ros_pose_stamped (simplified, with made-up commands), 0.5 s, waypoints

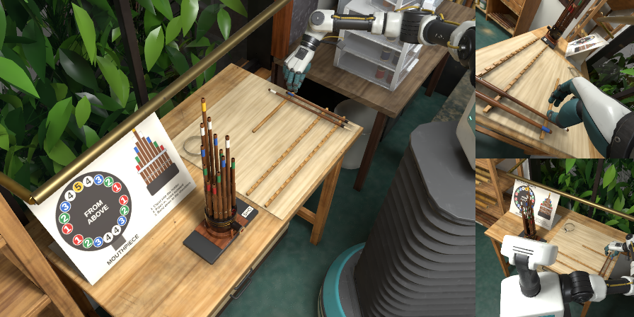R 393 -521 93, 10 11 -99, 64 76 14, 13, tips 15 32 124, 24 61 125, 6 61 125, -10 40 66, -21 39 60. Base. Camera 636 693 1136, -2 -65 -76, -100 3 0
pose: {position: {x: 0.3929, y: -0.5212, z: 0.0926}, orientation: {x: 0.341, y: 0.937, z: 0.067, w: 0.027}}
gripper: {position: 0.0134}
thumb: {thumb_x: 0.0152, thumb_y: 0.0324, thumb_z: 0.1240}
index: {index_x: 0.0239, index_y: 0.0607, index_z: 0.1250}
middle: {middle_x: 0.0064, middle_y: 0.0608, middle_z: 0.1251}
ring: {ring_x: -0.0097, ring_y: 0.0402, ring_z: 0.0664}
little: {little_x: -0.0211, little_y: 0.0388, little_z: 0.0599}
base: {forward: 0.0000, left: 0.0000, turn_left: 0.000}

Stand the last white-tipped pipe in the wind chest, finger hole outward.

pose: {position: {x: 0.3938, y: -0.5255, z: 0.0896}, orientation: {x: 0.342, y: 0.937, z: 0.069, w: 0.026}}
thumb: {thumb_x: 0.0153, thumb_y: 0.0323, thumb_z: 0.1240}
middle: {middle_x: 0.0064, middle_y: 0.0606, middle_z: 0.1259}
ring: {ring_x: -0.0097, ring_y: 0.0401, ring_z: 0.0656}
little: {little_x: -0.0209, little_y: 0.0387, little_z: 0.0599}
base: {forward: 0.0002, left: 0.0001, turn_left: 0.001}
